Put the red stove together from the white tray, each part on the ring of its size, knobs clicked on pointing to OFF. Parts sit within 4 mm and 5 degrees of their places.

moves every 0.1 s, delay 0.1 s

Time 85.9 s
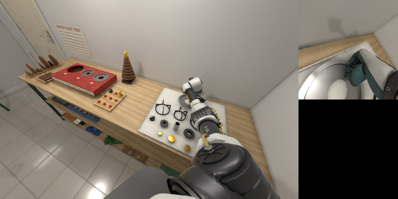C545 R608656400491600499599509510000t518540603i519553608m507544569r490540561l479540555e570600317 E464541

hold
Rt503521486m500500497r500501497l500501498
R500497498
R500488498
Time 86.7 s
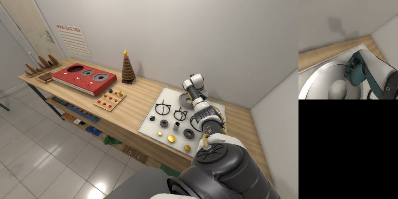C545 R608649399491600499599509510000t518540604i519553609m507545563r490541557l478541551e574599315 E464541

R496437498500497500500
R482446500500493501500
R466457503500488501500
R451473506500485501500
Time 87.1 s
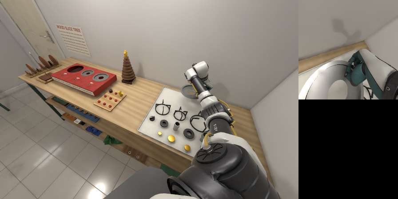C545 R604626400492600499598508516000t518540604i519553609m507545563r490543556l478542551e580592316 E464541

R443486507499483500500
R440495507499481500500
R441498507500479500500
R444498507500479501500
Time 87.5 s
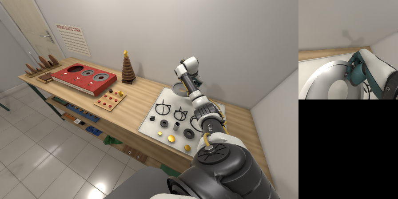C545 R583621403493600497592508538000t518540604i519553609m507545563r490543556l478542551e574596317 E464541

R445498506500479501500
R447497506500480501500
R449498506500480501500
R450498506500479501500
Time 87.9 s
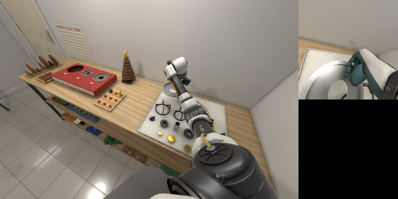C545 R563621405494600495579508561000t518540604i519553609m507545563r490543556l478542551e563602319 E464541

R450498506500479501500
R450498506500479500500
R450498506500480500500
R449498506500480500500
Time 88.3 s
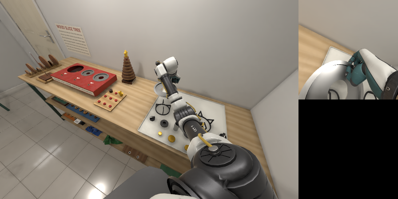C545 R544621408495600493559508580000t518540604i519553609m507545563r490543556l478542551e551605320 E464541

R449497506500480501500
R447497506500479501500
R445498506500479501500
R443498506500480500500
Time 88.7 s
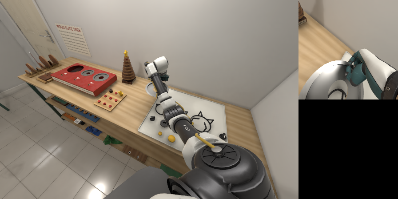C545 R525621411497600492535509593000t518540604i519553609m507545563r490543556l478542551e538605321 E464541

R441498507500481500500
R440497507500482500500
R440497507500483501500
R444497506500486501500
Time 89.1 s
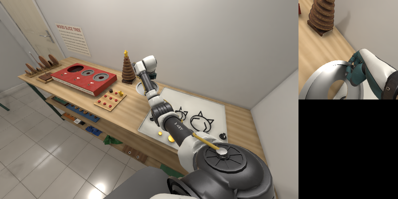C545 R503621414500600491511509599000t518540604i519553609m507545563r490543556l478542551e523601322 E464541

R452497505501489501500
R469497503501493500500
hold
hold
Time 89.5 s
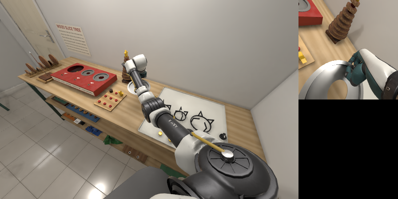C545 R487621416500600492498508600000t518540604i519553609m507545563r490543556l478542551e511594322 E464541

hold
hold
Ri506477478
hold
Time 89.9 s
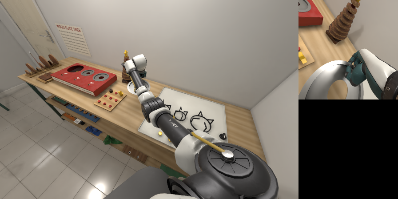C545 R487621416500600492498508600000t518540604i519553609m507545563r490543556l478542551e511593322 E464541

B502501500
R500498498499500500500 B504503499
R499498498 B507505499
B510507499
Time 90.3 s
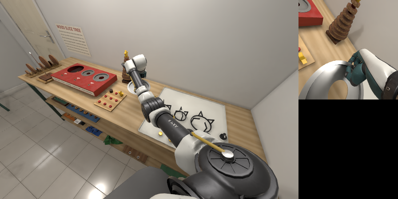C545 R487621416500600491498509600000t518540604i519553609m507545563r490543556l478542551e511593322 E464541

B514510498
B517512498
Rt504521487 B520514497
B523516497
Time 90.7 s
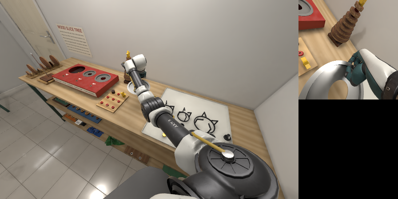C545 R487621416500600491498509600000t518540604i519553609m507545563r490543556l478542551e510593322 E464541

B525518497
B528520497
B531521496
B534523495
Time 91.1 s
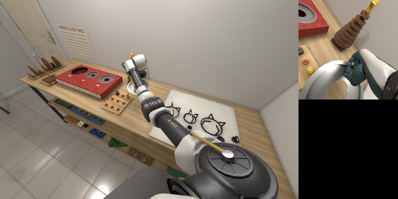C545 R487621416500600491498509600000t518540604i519553609m507545563r490543556l478542551e510593322 E464541

B535524495
B537526495
B540528495
B542530495
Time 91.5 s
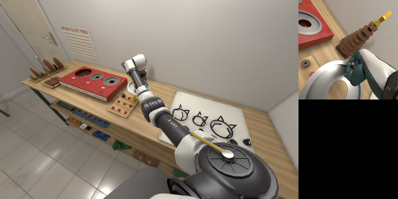C545 R487621416500600491498509600000t518540604i519553609m507545563r490543556l478542551e513593321 E464541

B544531495
B545531494
Ri506476477 B548533494
B549534494
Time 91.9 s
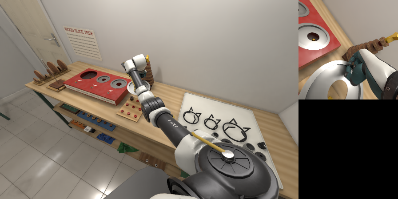C545 R487621416500600491498509600000t518540604i519553609m507545563r490543556l478542551e513593321 E464541

B549534494
B550535493
B551535493
B552536493
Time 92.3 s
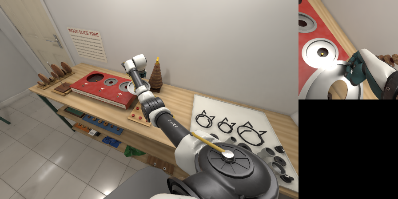C545 R487621416500600491498509600000t518540604i519553609m507545563r490543556l478542551e511593322 E464541

B553536493
B553537493
B553537493
B552537494
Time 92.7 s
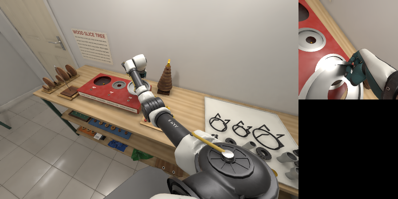C545 R487621416500600491498509600000t518540604i519553609m507545563r490543556l478542551e514593321 E464541

B552536493
B551535494
B552536493
B551535494
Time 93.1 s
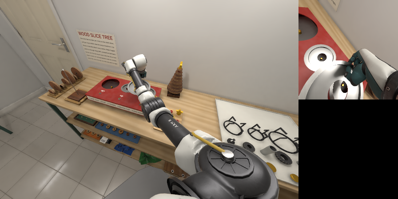C545 R487621416500600491498509600000t518540604i519553609m507545563r490543556l478542551e511593322 E464541

B549534493
B547533494
B547533494
B545531494
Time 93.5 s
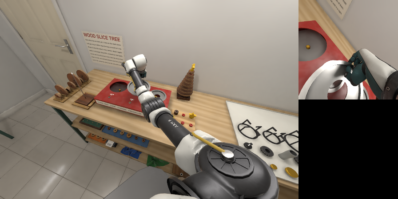C545 R487621416500600491498509600000t518540604i519553609m507545563r490543556l478542551e514593321 E464541

B543530494
B541528495
B539527495
B537526495
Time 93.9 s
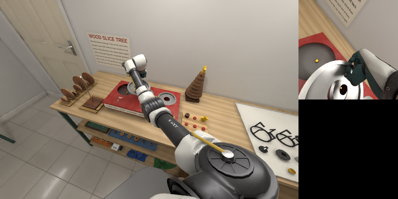C545 R487621416500600491498509600000t518540604i519553609m507545563r490543556l478542551e514593321 E464541

B535525495
B532523496
B530521496
B527518497
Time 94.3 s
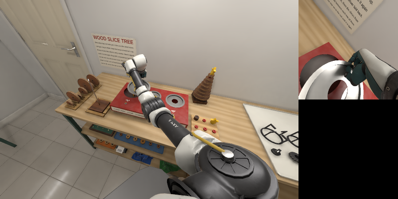C545 R487621416500600491498509600000t518540604i519553609m507545563r490543556l478542551e511593322 E464541

B524517497
B521515497
B518513497
B515510498
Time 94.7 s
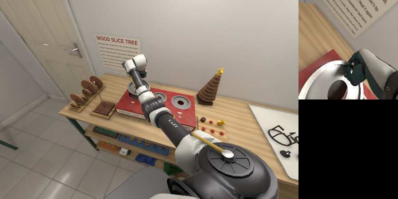C545 R488621416500600491498509600000t518540604i519553609m507545563r490543556l478542551e512593322 E464541

B512509499
B510507499
B507504499
hold
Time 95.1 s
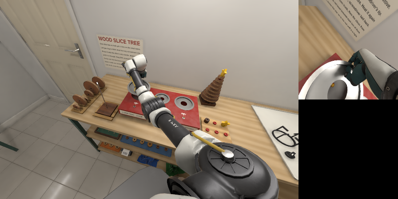C545 R487621416500600491498509600000t518540604i519553609m507545563r490543556l478542551e512593322 E464541

hold
hold
Rt504520488i506476476
hold
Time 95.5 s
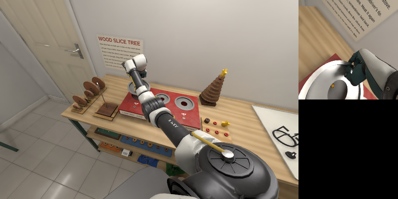C545 R487621416500600491498509600000t518540604i519553609m507545563r490543556l478542551e511593322 E464541

hold
hold
hold
hold
R507514500501500500500
